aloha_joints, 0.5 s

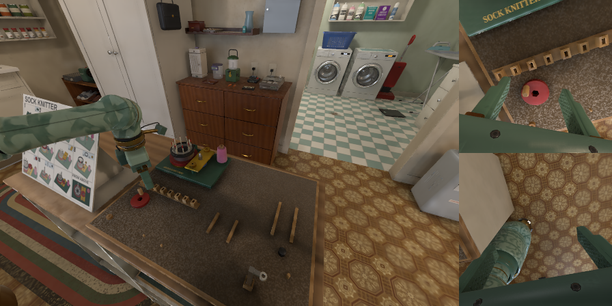R joints 145 76 -108 119 158 -132 93, 402 -363 232, -1 0 -100, 0 -100 0, 110. L joints 111 82 -98 113 125 -108 33, 436 423 91, 0 0 -100, -54 -84 0, 68. Torso joints 222. Base. Camera 197 35 469, 73 33 -60, 41 -91 0
[1.937, 1.435, -1.716, 1.981, 2.178, -1.879, 0.576, 0.62, 2.524, 1.324, -1.888, 2.085, 2.760, -2.301, 1.622, 1.00, 0.222, 0.000, 0.000, 0.000]

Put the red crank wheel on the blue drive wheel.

[1.883, 1.564, -1.732, 2.081, 2.098, -1.812, 1.003, 0.62, 2.524, 1.324, -1.888, 2.085, 2.760, -2.301, 1.622, 1.00, 0.222, 0.000, 0.000, 0.000]
